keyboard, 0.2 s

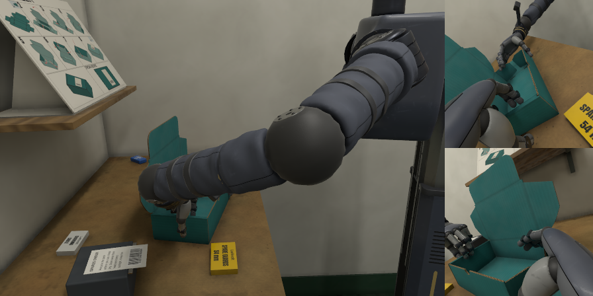R -42 422 953, -22 38 -90, -92 -38 7, 93, tips -7 -11 117, 21 97 125, 5 98 125, -12 115 120, -31 112 97. L -103 419 720, -3 97 24, -15 23 -96, 53, tips 15 -15 124, 23 -82 126, 6 -85 125, -10 -40 64, -21 -39 58. Base. Camera 487, -1 31 95, 100 4 0

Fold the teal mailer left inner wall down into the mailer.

R> x1 L> r1 x1 thumb 0 1 0 middle 0 1 0 ring 0 0 1 little 0 0 1
